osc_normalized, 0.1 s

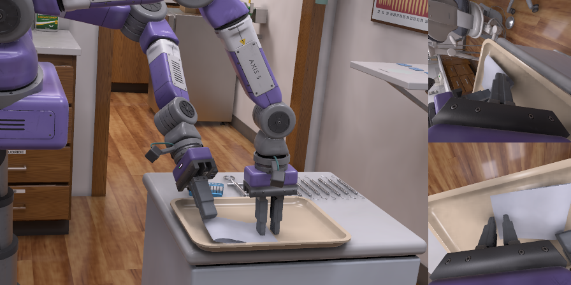R 539 -214 798, 6 0 -100, -100 4 -6, 18. L 425 -176 818, 18 -72 -67, -15 65 -74, 0. Camera 40 -1381 1308, 29 92 -26, 96 -28 9

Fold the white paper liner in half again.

[0.001, 0.003, 0.000, 0.000, 0.000, 0.000, 0.62, -0.001, 0.009, -0.035, 0.000, 0.000, 0.000, 1.00]
